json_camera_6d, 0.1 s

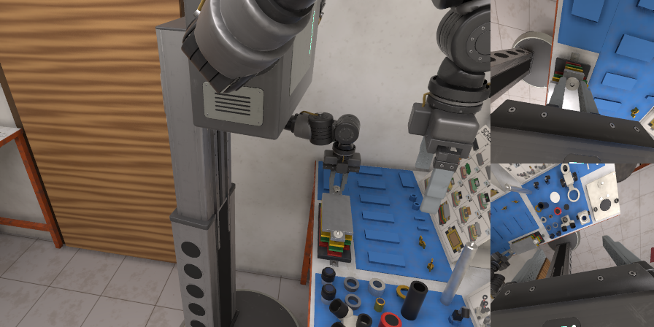R 271 26 523, -1 85 53, -34 49 -80, 110. L 303 74 1158, -1 85 53, 98 11 -15, 25. Base. Camera 775, 1 -85 -53
{"right": {"position": [0.271, 0.026, 0.523], "rotation": [0.942, 0.184, -0.281, -0.336, 0.493, -0.803], "gripper": 0.110}, "left": {"position": [0.303, 0.074, 1.158], "rotation": [0.186, -0.519, 0.834, 0.983, 0.107, -0.152], "gripper": 0.025}, "base": [0.000, 0.000, 0.000]}

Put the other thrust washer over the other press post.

{"right": {"position": [0.271, 0.026, 0.523], "rotation": [0.942, 0.183, -0.282, -0.336, 0.493, -0.803], "gripper": 0.110}, "left": {"position": [0.303, 0.075, 1.158], "rotation": [0.186, -0.519, 0.834, 0.983, 0.106, -0.153], "gripper": 0.016}, "base": [0.000, 0.000, 0.000]}
